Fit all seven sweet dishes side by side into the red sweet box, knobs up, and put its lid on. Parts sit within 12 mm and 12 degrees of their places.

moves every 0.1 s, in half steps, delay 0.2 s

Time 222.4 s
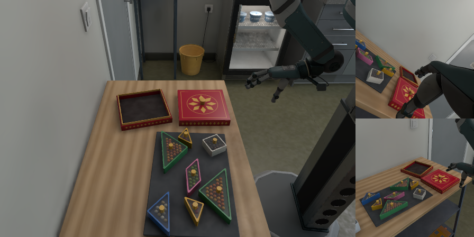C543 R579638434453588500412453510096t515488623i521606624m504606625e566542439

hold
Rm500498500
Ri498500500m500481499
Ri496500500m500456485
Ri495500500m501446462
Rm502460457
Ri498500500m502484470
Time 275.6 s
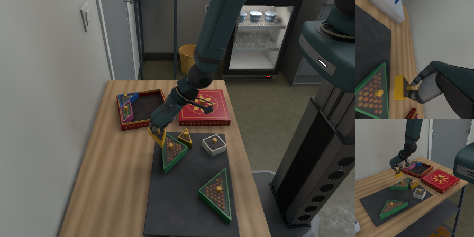C543 R485651401476593528422499437004t515533624i516559626m507545564e548519412

R452502603502520499500
R452504603500520500500
R452504603501520502500
R454506604501518502500
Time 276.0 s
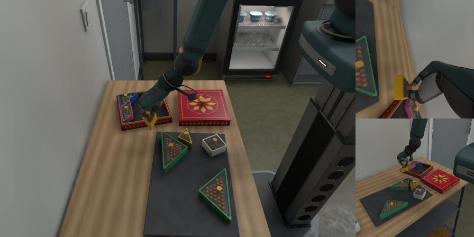C543 R475652422481593532414500450004t515533624i516559626m507545564e545521424

R453508602500518500500
R457512596500516500500
R461514590501514502500
R468516575501512502500
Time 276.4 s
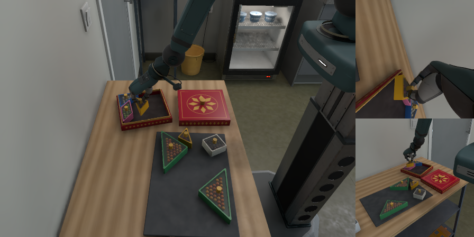C543 R465653443486593534407500462004t515533624i516559626m507545564e543526435

R476520555500508500500
R486520530500504500500
R496520513
R499514503
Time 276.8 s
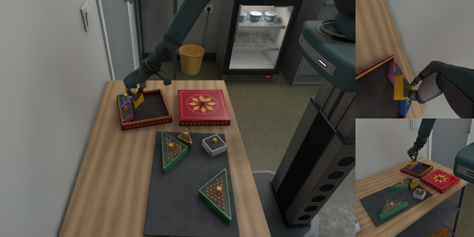C543 R459657457488593535405500470004t515533624i516559626m507545564e541534443

R500504500501500502500
R500500500
hold
hold
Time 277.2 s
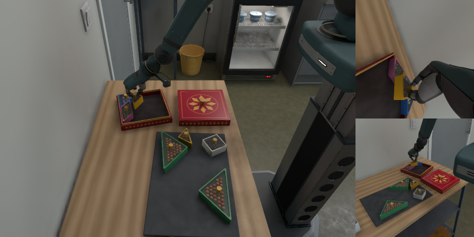C543 R458660458488593536405499470004t515533624i516559626m507545564e541537444

R500502500501500502500
R502506499500500504500
R501512497499500507500
R501518497500500509500
R501524497
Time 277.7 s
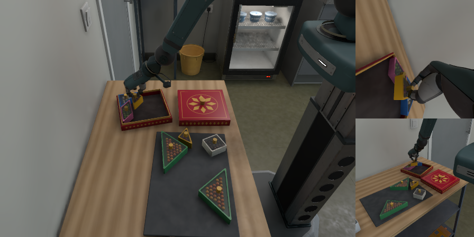C543 R458660458487592536405498470004t515533624i516559626m507545564e541538444

R500526500499500503500
R497528499
R496526500
R496524500
